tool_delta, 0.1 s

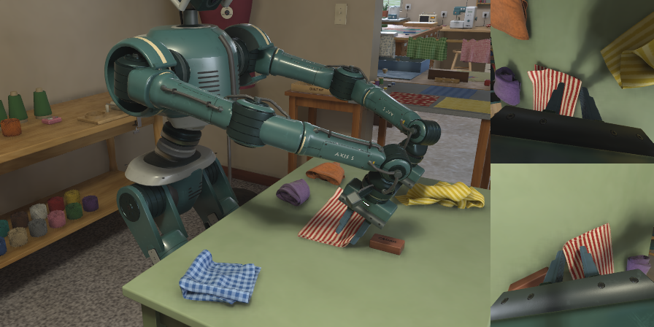R 226 530 946, -34 91 25, -76 -42 50, 30. L 355 528 1152, -37 90 24, 75 44 -50, 30. Base. Camera 1362, -1 35 94, 100 2 0

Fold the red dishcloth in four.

R500503482504500500500 L501496482495500500500 B500500500
